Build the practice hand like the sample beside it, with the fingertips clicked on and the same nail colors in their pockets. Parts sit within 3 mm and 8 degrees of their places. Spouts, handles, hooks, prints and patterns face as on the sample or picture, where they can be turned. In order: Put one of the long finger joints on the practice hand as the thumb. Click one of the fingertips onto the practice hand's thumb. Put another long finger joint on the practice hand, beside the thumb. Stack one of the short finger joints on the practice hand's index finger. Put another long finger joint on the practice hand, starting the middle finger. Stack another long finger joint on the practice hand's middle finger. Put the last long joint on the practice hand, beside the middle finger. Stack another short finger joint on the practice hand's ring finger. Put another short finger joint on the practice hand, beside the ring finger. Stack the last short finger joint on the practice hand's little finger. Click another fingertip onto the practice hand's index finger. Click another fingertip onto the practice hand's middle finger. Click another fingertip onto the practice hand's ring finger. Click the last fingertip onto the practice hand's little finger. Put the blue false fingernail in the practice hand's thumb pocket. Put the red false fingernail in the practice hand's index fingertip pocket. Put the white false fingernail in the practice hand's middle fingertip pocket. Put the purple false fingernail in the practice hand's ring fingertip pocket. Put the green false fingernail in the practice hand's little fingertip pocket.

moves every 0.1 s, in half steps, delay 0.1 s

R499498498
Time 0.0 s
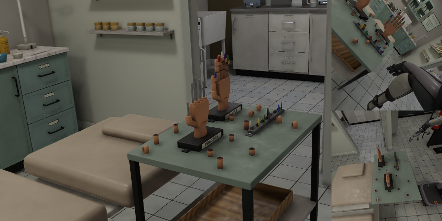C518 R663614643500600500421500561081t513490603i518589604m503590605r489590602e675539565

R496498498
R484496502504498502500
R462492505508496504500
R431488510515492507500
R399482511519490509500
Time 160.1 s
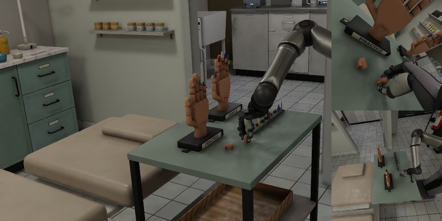C518 R557643596500600500466500594016t513526604i520554605m505554605r492534554e614562619

R474380511t501515495r500500498e534452495
R463376517500498500500r500500498e526452489
R451376521500496500500r500500498e517458486
R443380524500490500500e511464485
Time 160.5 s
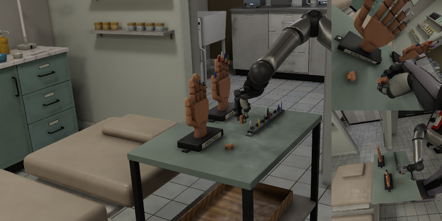C518 R553624599500600500465500594014t513526604i521553605m505554605r492534552e619554618

R437386528500480500500r500500498e507472485
R433392531500468500500e505478489
R432398532500460500500e503486493
R431404530500456500500r500501498e495492494
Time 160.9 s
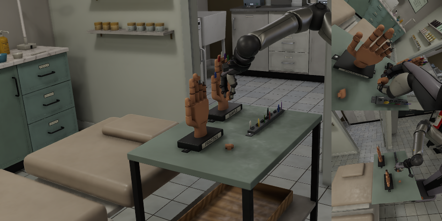C518 R543604603500600500456500590014t513526604i521553605m505554605r492534550e621549616

R427412533500454500500e486498491
R424418535501456502500e475502489
R426436534501462502500
R433458531501472502500r500501499
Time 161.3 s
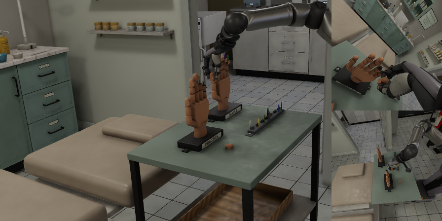C518 R531588609501600499434501575014t513526604i521553605m505554605r492535548e619548614

R454492518501482502500
R477516509
R494522502
hold
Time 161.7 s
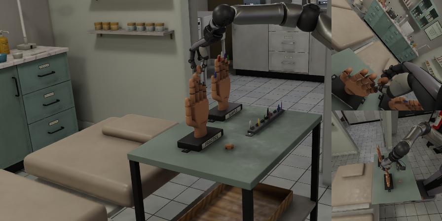C518 R521585614500600500425500566014t513526604i521553605m505554605r492536547e614549612

hold
hold
hold
R502506496500496497500t501522491i497488496m500488495
R501514494502492496500t502524491i497487496
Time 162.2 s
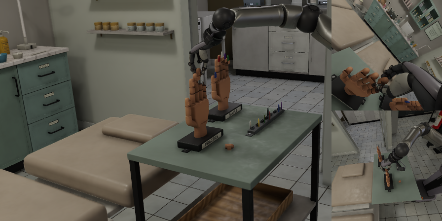C518 R521586614500600500425500566014t513526604i521553605m505554605r492536547e614550613

R501522494t502524490m499487494
R499520496
R500518497
R502516499499500498500
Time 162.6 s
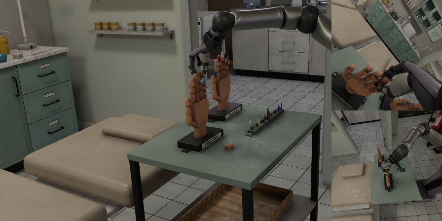C518 R522590613502600501422501563014t512527604i520552605m505554605r492536547e614551613

R502520499496500495500
R499524498494500492500i498487495
R499526498496500491500
R499526498e492516503
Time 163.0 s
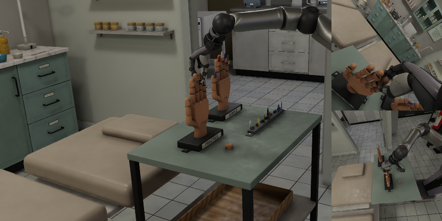C518 R522591613503600499422502563013t512527604i520552605m504553605r492536547e613551613

hold
hold
hold
R499526498499498496500
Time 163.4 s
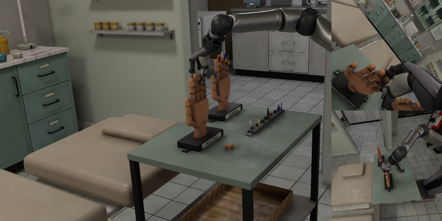C518 R522592613504600499422504563013t512527604i520552605m504553604r492536547e612553613

R499530498501498494500
R499534498
R499538498501498494500
Rt504525490i498489496m500488496
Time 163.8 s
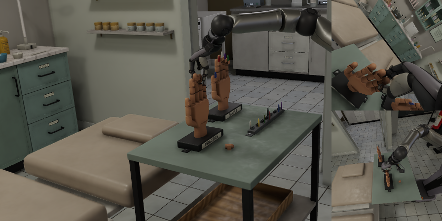C518 R522593613505600500422503562013t512527604i520552605m504553604r492536547e612553613

hold
R500518500
R500510500
R498502501
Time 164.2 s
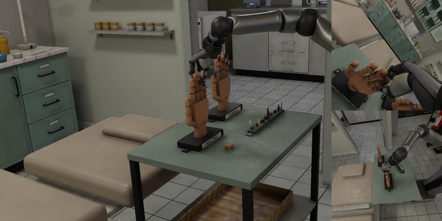C518 R522594613505600500421504562013t512528603i520552605m503554605r492536547e612553613

R498496501
R500494500
R499494498
R499494498
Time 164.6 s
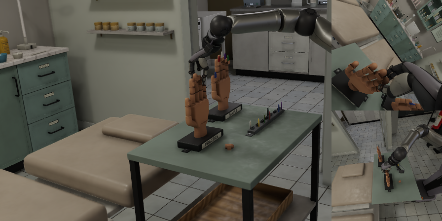C518 R522593613507600500422505562013t512527604i520552605m503553605r492536547e612552613

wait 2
Rt502513496i499494499m501494498
R500498500t500500499i500499500m500499500
Rt500499500i500501500m500502500
R500498497t500498500i500503500m499503500
R500494497t500498500i500504500m499504500
R500492497t500492500i500509500m500508500r500499502
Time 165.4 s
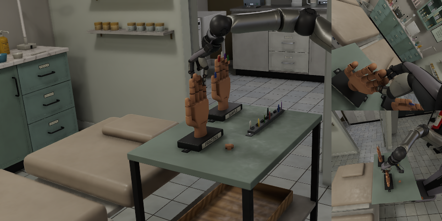C518 R521593614507600500422505562017t512524604i520553605m504554605r492536547e612552613

R500488497t500491500i500509500m501507500r500499504
R500482497t501493500i500506500m502505500r500499505
R500474497r500499505
R500470497m501501500r500499504
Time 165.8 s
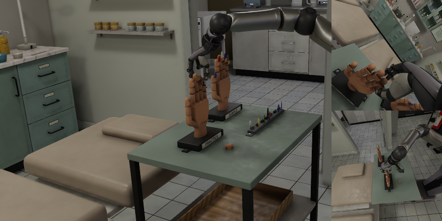C518 R521591614507600500422505562034t512516604i520563605m504562606r492535550e612552612

R500476497r500499503
Rr500500502
hold
hold
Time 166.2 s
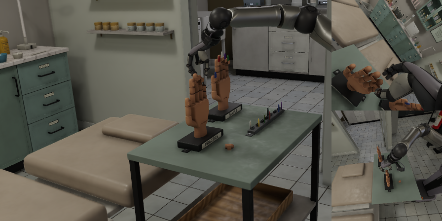C518 R521587614507600500422506562035t513515604i520563605m505563606r492534555e612550611

hold
Ri500501500
Rt500494501i498508501m500492496
Rt500485501i496517501m499481483
Rt500478500i496522499m500475467
Rt500480498i495518497m501482463
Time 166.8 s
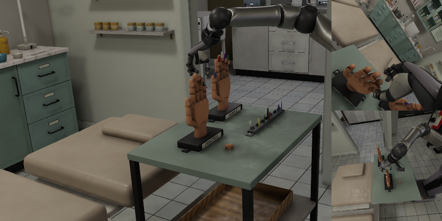C518 R521587614507600500422506562043t513506605i518575607m504549596r492534555e612550611

Rt500487498i496510498m501493475
Rm500498488
Rm500500496
hold
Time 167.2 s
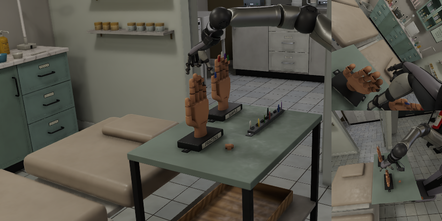C518 R521587614507600500422506562060t513490603i513589604m505537564r492534555e612550611

R502488496502496499500t500508501i499487501
R503466493505486496500t500516501i499484501e500496497
R508444484509474496500t500515501i500485501
R517432473513460493500t500512500i500487500
